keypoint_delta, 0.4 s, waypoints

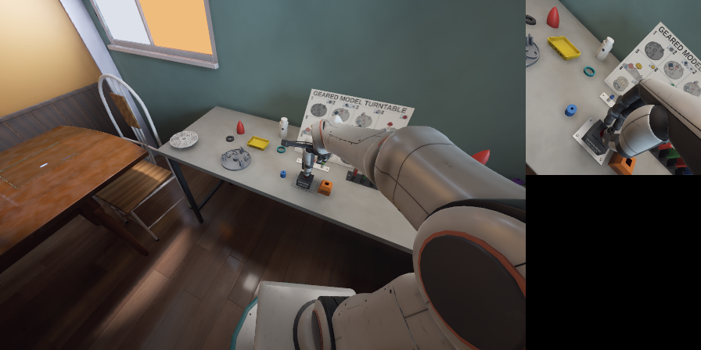R 179 543 540, 0 100 0, 21 0 98, 15, tips 21 48 177, 34 84 178, 9 85 177, -14 57 94, -30 55 84. Camera 635, 0 73 68, 100 0 0

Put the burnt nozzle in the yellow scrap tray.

R501501500502499506499499493t500503500i500490499m500503501r500501500l500501500
